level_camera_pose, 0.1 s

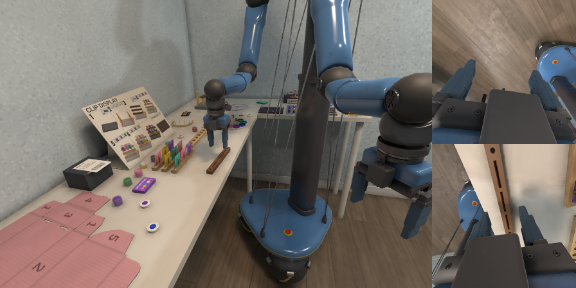R -19 392 831, 0 100 1, -92 -1 39, 50. L 300 327 338, 0 100 0, -34 0 94, 94. Base. Camera 473, -3 43 90, 100 7 0
R495598458500600501408499539050 L575582335500600500466500594094 B500500500

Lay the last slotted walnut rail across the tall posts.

R495602458499600500408500539051
